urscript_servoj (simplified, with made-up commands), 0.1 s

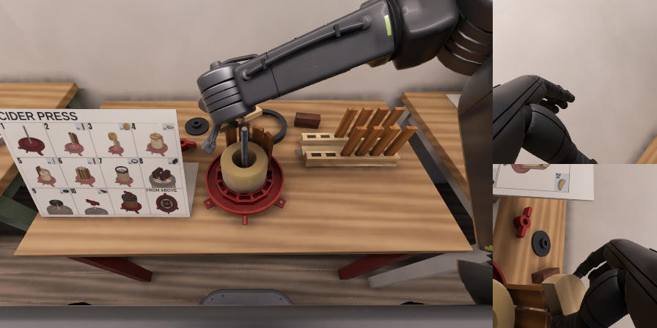R joints 117 11 -114 111 57 -62 56, 503 51 239, 39 -33 -86, 66 75 1, 30, tips 11 9 104, 13 66 105, 5 38 53, -8 36 47, -18 35 42. L joints 84 106 -63 114 126 -36 -26, 450 405 419, 55 -27 -79, -71 34 -62, 81, tips 13 10 103, 18 -89 104, 3 -90 105, -11 -90 102, -24 -88 86. Torso joints 686. Base. Head 0 54. Camera 125 3 585, 58 0 -81, 0 -100 0
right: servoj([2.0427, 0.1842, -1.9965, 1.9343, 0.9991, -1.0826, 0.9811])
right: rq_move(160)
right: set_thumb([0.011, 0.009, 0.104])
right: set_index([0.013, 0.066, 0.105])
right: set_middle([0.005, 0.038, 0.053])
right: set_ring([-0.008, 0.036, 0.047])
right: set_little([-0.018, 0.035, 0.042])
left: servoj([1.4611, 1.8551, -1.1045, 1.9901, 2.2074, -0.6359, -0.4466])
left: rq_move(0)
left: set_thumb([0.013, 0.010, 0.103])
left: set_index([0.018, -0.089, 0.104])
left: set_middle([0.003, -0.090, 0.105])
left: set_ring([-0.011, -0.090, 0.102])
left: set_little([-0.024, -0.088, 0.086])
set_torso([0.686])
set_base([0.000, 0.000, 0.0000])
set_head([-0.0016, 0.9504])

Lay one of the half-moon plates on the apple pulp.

right: servoj([2.0423, 0.1502, -1.9821, 2.0168, 0.9804, -1.1597, 1.0771])
right: rq_move(208)
right: set_thumb([0.014, 0.028, 0.101])
right: set_index([0.015, 0.048, 0.101])
right: set_middle([0.005, 0.038, 0.052])
right: set_ring([-0.008, 0.037, 0.047])
left: servoj([1.4596, 1.8531, -1.1036, 1.9898, 2.2048, -0.6350, -0.4440])
set_base([0.000, 0.000, -0.0002])
